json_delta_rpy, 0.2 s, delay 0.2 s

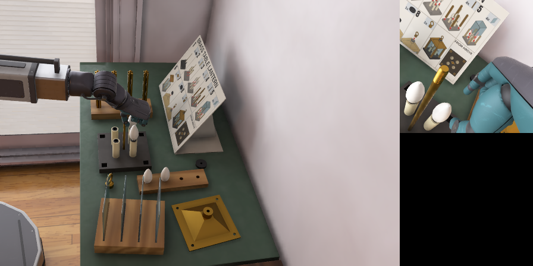R 680 -125 979, 1 14 -99, 100 -8 -1, 21, tips 15 18 122, 15 76 123, 7 33 78, -8 29 72, -17 31 63. Base. Camera 348 -1104 1906, 38 63 -67, 91 -39 15

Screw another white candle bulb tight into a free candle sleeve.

{"arm": {"position": {"x": 3.4, "y": -37.4, "z": -5.9}, "rotation": {"roll": 0.1, "pitch": -0.9, "yaw": -10.1}, "grip": 0.25, "middle": {"middle_x": 0.0, "middle_y": 0.4, "middle_z": 1.1}, "ring": {"ring_x": 0.1, "ring_y": 0.6, "ring_z": 1.1}, "little": {"little_x": -0.2, "little_y": 0.8, "little_z": 1.0}}}
